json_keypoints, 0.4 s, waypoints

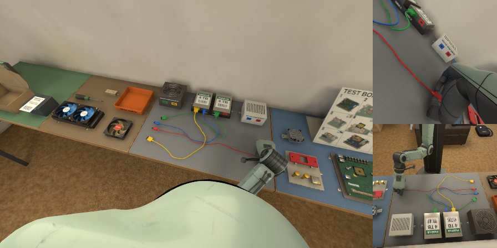R 553 -188 -2, 6 -20 -98, 99 10 4, 6, tips 22 38 127, 24 74 128, 8 52 88, -13 49 79. Base. Head 23 54. Camera 98 28 743, 55 23 -81, 39 -92 0
{"arm": {"points": [545.7, -163.3, 115.3, 540.4, -188.9, -2.5, 566.4, -186.2, -1.4], "thumb": [22.5, 38.0, 127.1], "index": [24.0, 74.2, 128.3], "middle": [8.1, 52.3, 88.0], "ring": [-13.3, 48.8, 78.5]}, "base": [0.0, 0.0, 0.000], "head": [0.397, 0.936]}

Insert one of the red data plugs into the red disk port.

{"arm": {"points": [545.8, -163.4, 112.8, 537.7, -189.2, -5.2, 569.2, -185.9, -3.8], "thumb": [22.4, 34.7, 128.8], "index": [23.6, 76.7, 130.6], "middle": [8.1, 52.6, 89.5], "ring": [-13.3, 48.8, 80.2]}, "base": [0.1, 0.0, 0.000]}
